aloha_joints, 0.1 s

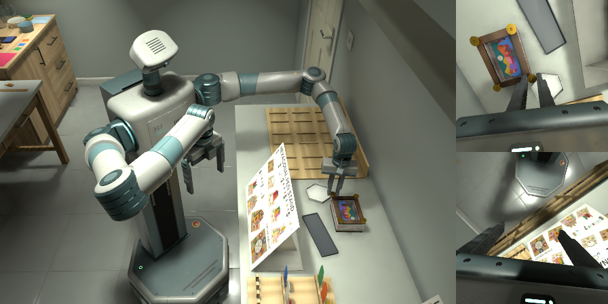R joints 113 22 -83 132 -64 87 -69, 359 -44 336, 0 0 -100, 0 100 0, 128. L joints 91 57 -102 95 89 -78 163, 616 406 103, 0 0 -100, -82 -58 0, 21. Torso joints 742. Base. Camera 1036 -586 1227, -54 52 -67, 71 71 -3
[1.582, 0.995, -1.784, 1.654, 1.559, -1.361, 2.848, 0.16, 1.965, 0.387, -1.446, 2.308, -1.118, 1.524, -1.208, 1.00, 0.742, 0.000, 0.000, 0.000]

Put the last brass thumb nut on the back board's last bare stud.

[1.572, 1.049, -1.785, 1.660, 1.549, -1.359, 2.864, 0.13, 1.965, 0.389, -1.446, 2.308, -1.119, 1.525, -1.210, 1.00, 0.742, 0.000, 0.000, 0.000]
